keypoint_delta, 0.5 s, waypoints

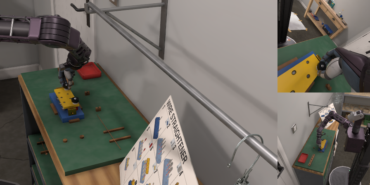R -267 756 1446, 1 100 -1, -64 1 77, 21, tips 12 23 104, 20 57 105, 5 56 104, -8 34 50, -18 33 45. Base. Camera 841, 1 47 88, 100 -3 0

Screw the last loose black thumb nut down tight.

R501500501475500507520499495t503518494i499491498m500494498r499501498l500501498 B500500500
